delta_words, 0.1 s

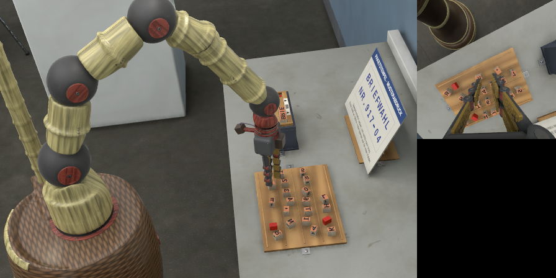R 17 1291 1331, 0 100 1, 37 -1 93, 26. Camera 1385, -8 64 76, 99 13 0

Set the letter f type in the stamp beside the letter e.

R left 5 down 21 near 22 tipnear 1 ccw 12
